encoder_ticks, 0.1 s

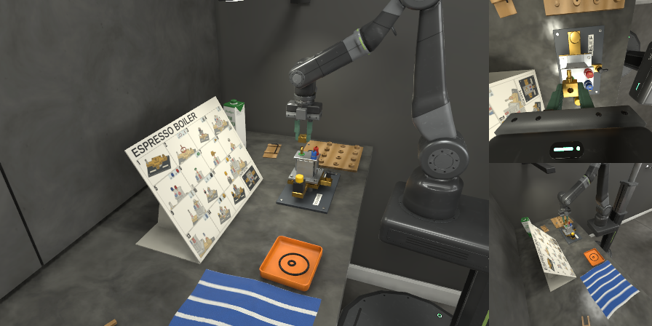R joints -7 24 97 0 59 89, 475 -14 199, 0 -1 -100, -99 -15 0, 28. Torso joints 480. Base. Camera 83 992 664, 47 -75 -46, -86 -52 -4
1966,2316,3155,2044,2721,3060,28,480,0,0,2048

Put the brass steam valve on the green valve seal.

1957,2320,3160,2047,2712,3067,0,480,0,0,2048
